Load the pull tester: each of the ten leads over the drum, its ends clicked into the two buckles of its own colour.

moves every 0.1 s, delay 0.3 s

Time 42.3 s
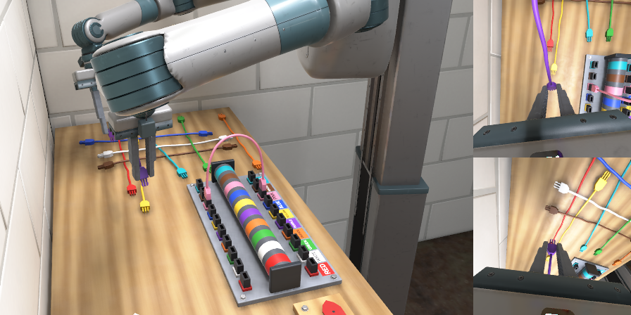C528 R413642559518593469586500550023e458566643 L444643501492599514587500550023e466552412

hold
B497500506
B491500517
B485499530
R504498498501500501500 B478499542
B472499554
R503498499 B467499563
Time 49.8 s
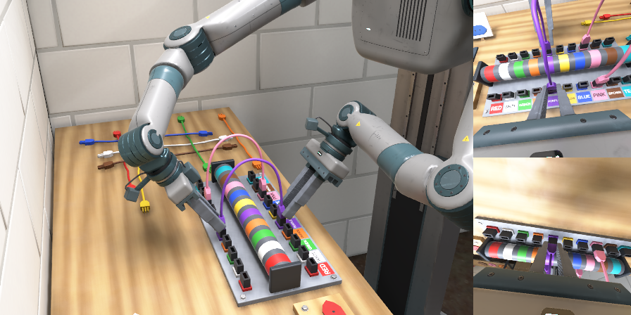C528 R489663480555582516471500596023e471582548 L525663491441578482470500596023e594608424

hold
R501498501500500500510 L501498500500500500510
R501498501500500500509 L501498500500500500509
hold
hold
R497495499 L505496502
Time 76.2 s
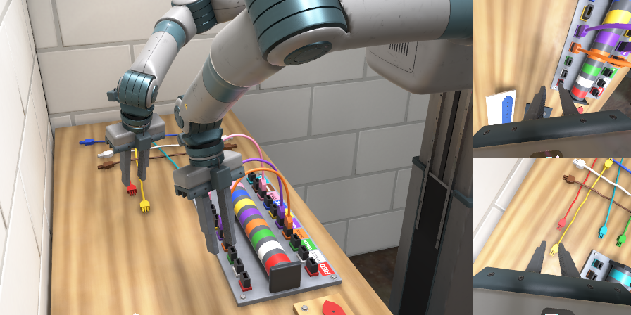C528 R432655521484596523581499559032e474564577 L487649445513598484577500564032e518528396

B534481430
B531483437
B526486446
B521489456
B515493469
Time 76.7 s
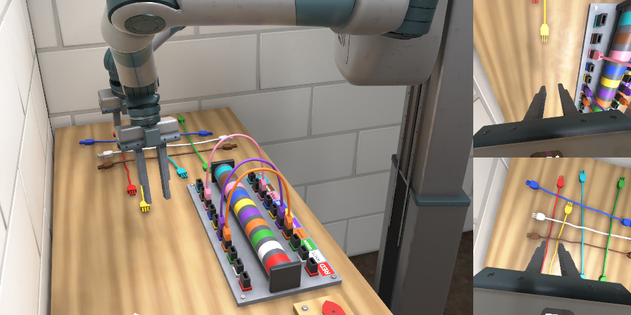C528 R420655575491596527594499535032e475564619 L452649488509598481592500540032e468528433

B509496482
hold
hold
hold
hold
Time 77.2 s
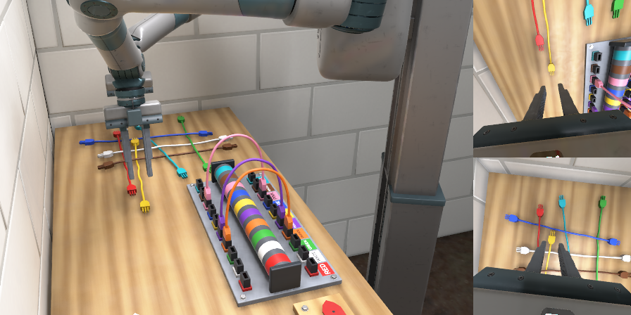C528 R419655601494596527597500523032e480563640 L440649510506598480596500529032e446528457

hold
hold
hold
hold
hold
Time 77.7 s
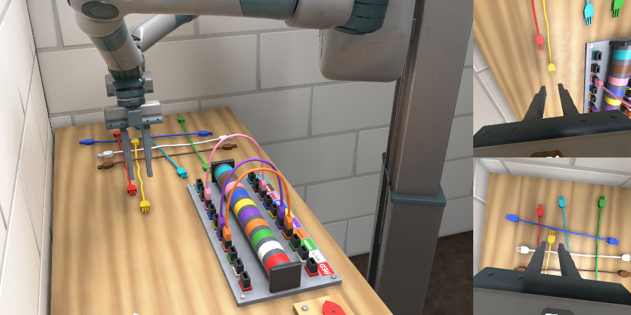C528 R420654600494596528597500523032e480564640 L441649509506598480596500529032e446528457

R498500511501502501500 L501510508498503500500e498521508
R494503521502504501500 L500522515496505499500e496541517
R494514523503504501500 L500535517495505499500e498555517
R495524517 L499538513e499549518
R499525508501502500500 L501533506e501537511
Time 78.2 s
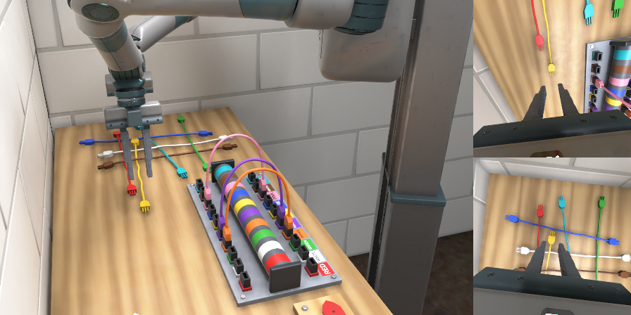C528 R419654601494596528597500522032e480564640 L440650510506598479596500527032e446529458

R501519502 L501523502e501524507
R501508500 L501510500e501512502
Le500505503
L501500500500500500500
hold
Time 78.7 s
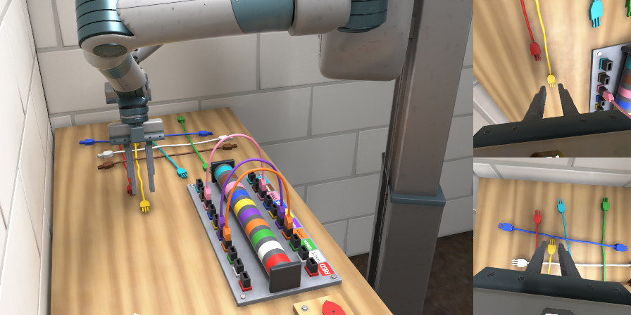C528 R417662607495595530598500519032e481567639 L440663514506597475597500524032e446546463

hold
L501499499
hold
R501500499 L501501499
R502508499500498501500 L501508499
R502517499501497501500 L501517499
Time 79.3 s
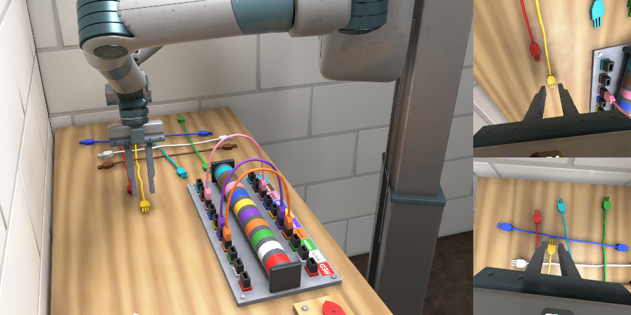C528 R417663607494595530598500519032e481568639 L440663514506597475597500524032e446547464

R502524499 L501524499e503526502
R502525499 L501526499e505533497
R502520500500499500500 L501520499
R501512500 L502513499
L501506499
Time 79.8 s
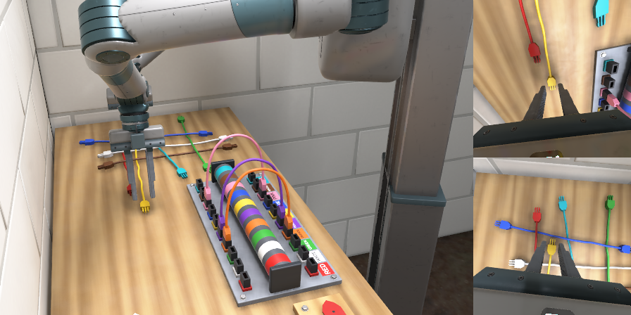C528 R417667607493595531598500521032e481571638 L440668514506597475597500524032e446550464

R502502499
hold
hold
hold
hold
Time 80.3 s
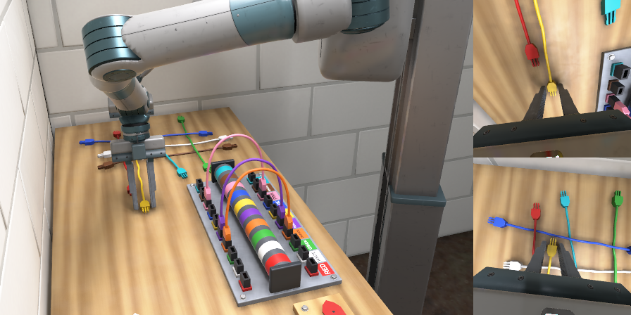C528 R418673607493595531598500522032e482574636 L440673514506597475597500524032e447557463

R501499500500500500468 L501499500500500500468
hold
hold
hold
hold
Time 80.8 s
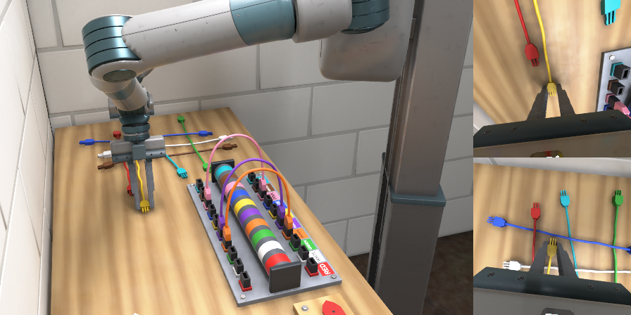C528 R418673606493595531598500522023e482574636 L440673514506597475597500524023e447557463

hold
R501495499 L502498499
R501488498 L502496498
R503484491500499500500 L506495491500499500500
R506486479500498500500 L512496480500498500500
R510490467500497500500 L518497468500497500500
R512494456500496500500 L523498458500496500500
R513497451501496500500 L526499454500496499500
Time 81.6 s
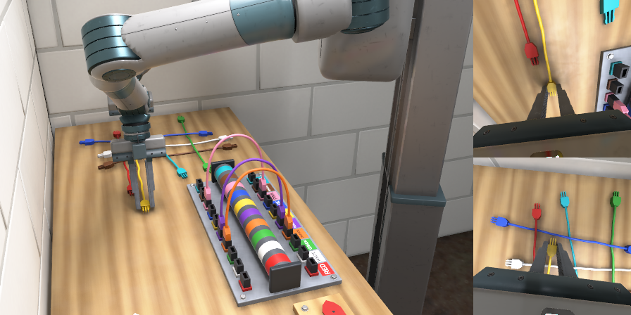C528 R418670605493595530598500522023e482573637 L441673513506597475597500525023e447557463

R513501451500496500500e489505472 L526500454500496499500e510507452
R511505459500497500500 L523501462500496499500e511509459
R508509472500498500500 L517502473e509509471
R505511483 L510502484e505506486
R503510493 L506502493
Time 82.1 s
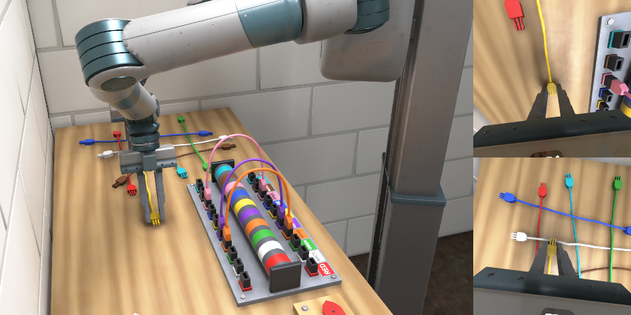C528 R422669588491595530596500527023e479573630 L450672497508597476596500529023e449555447

R502507498
hold
hold
L501499499
hold
